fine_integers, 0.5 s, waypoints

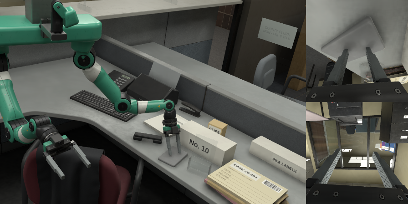R 655 -88 366, 97 16 -16, -14 98 12, 80. L 292 599 31, 48 0 -88, 8 100 5, 43. Base. Camera 1569 -453 1111, -74 51 -44, 51 85 12
65476,-8795,36622,-362,17352,2109,8000,29209,59858,3113,1192,26411,367,4346,0,0,0

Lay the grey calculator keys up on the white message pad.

65454,-8803,36694,-361,17353,2109,8000,29986,55315,2613,5118,25916,-599,4346,5,-20,1
